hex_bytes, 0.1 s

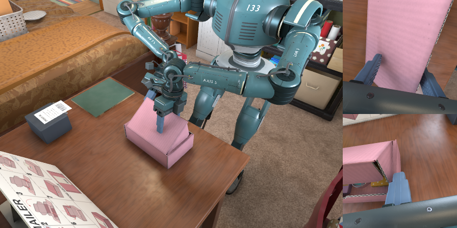R -99 640 736, -48 59 -65, -81 -2 58, 0. L -10 618 609, -11 99 -11, 68 16 72, 66. Base. Camera 724, 0 68 73, 100 0 0

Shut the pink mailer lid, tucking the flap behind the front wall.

800800800800800800FFC80C81B8217B58077F7672800800800
